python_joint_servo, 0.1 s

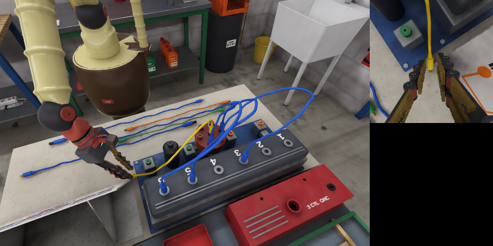R joints -11 21 45 71 34 40 84, 652 225 63, 6 37 -93, 99 -15 0, 21. Torso joints 255. Base. Camera 949 444 659, -65 -3 -76, -2 100 -2
arm.servo_j([-0.197, 0.360, 0.794, 1.238, 0.589, 0.695, 1.465])
arm.gripper.move(0.021)
torso.move(0.255)
base.move(0.000, 0.000, 0.000)

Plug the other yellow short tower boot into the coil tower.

arm.servo_j([-0.220, 0.385, 0.797, 1.236, 0.574, 0.648, 1.512])
arm.gripper.move(0.018)
